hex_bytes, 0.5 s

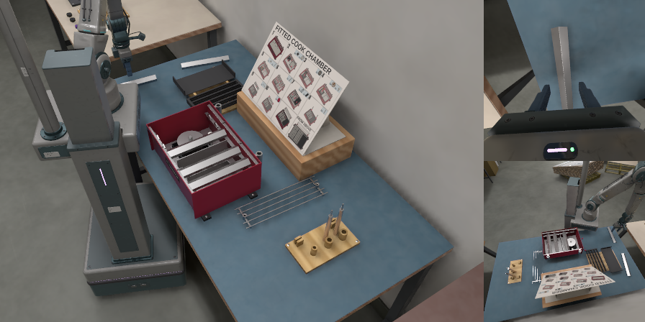R -498 1165 1610, 0 100 0, 40 0 -91, 56. Base. Camera 1252, 0 74 68, 100 0 0

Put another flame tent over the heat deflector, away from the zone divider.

809808B138008008007D5800800800
